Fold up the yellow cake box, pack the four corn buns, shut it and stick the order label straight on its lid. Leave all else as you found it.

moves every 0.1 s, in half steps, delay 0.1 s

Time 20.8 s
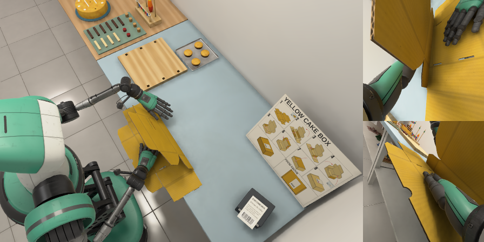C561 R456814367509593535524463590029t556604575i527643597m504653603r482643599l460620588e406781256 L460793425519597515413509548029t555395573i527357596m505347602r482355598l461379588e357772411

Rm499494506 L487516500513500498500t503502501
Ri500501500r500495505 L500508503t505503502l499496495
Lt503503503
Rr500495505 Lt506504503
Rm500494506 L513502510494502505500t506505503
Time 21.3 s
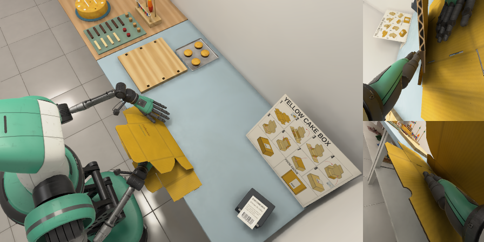C561 R456815367509593535524464590030t556604575i527644597m504653603r482644599l460623585e406781256 L457795424521595523413508548027t553394572i527357596m505347602r482355598l461380589e349773409

Rr500496505 L535490527477504510500t507505504e563492518
L555486544467506509500t506505503
Ri500497503r500496505 L563494551469506508500t504503502
Rr500496504 L550510557475504506500t504502500
Ri500498501m499494506r499497503 L531522572481502504500t499499500
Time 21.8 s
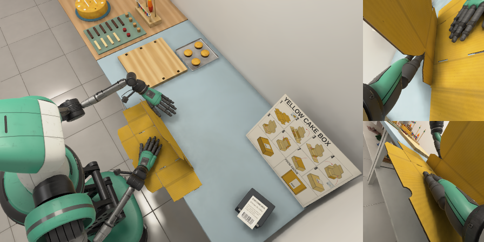C561 R456815367509593535524464590030t556604575i527643597m505653602r483644599l460623585e406782256 L467794432515599502414513549033t560399576i527357596m505347602r482355598l461380588e364770413

R501494494492498503500i500501498r499497503 L504526586487502502500
R503462488491496504500i500501499r499496503 L482520593491502502500t497498499
R511444472492492503500 L463512597t497498498
R519450451496488501500m499500500r500501498 L451506599
R526474428498488501500i500499501m500505496r501504496e538478437 L419496573499500498500t498499499
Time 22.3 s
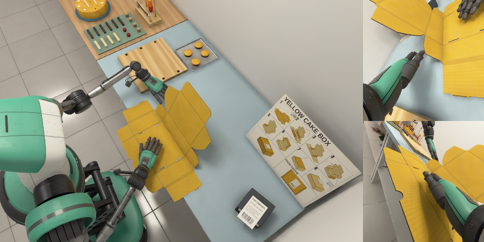C561 R458807363507594532521467592027t556604575i527644596m504648608r482640602l460623585e408781255 L464798454513599492414516549030t557397575i527357596m505347602r482355598l461379588e373762421

R532486412498488501500m501505495e534468422 L377484522498498497500
R534490402498488501500m501503496r500502498e532456412 L344478479499498496500
R539490391498488501500m500502497r500501499e531442405 L345472459498500494500e351532461
R538494384498488501500m500503496e524434408 L372472458496502495500
R538498387498486501500m500503496e512436419 L411476467495502496500
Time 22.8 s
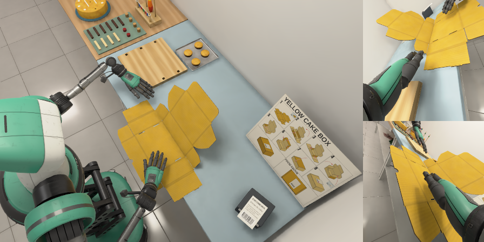C561 R466803340503595532511468594029t556604575i527643597m504651605r482644598l460623585e417772235 L432794455518598491415520548030t555396574i527357596m505347602r482355598l460379588e348765419

R530504393501486502500e498444434 L452478469497504502500
R518510400506486501500e479454448 L491478462500510507500
R502516402508488501500e457466462 L525480444507516512500
R489522401510488500500e442474476 L557478415510520513500
R476530398510488500500e434482485 L582480389508520514500
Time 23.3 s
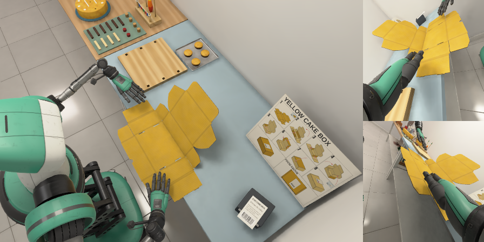C561 R471803315499593537500463593028t556604575i527643597m504651605r482645597l460623585e414759219 L427788444513599492418516555030t555396574i527357596m505347602r482355598l460379588e338766415

R464538397510486500500 L609480369508520514500
R464536412508488501500 L608484377508516511500
R477522450 L568488424506510505500
L524496472
L502500499
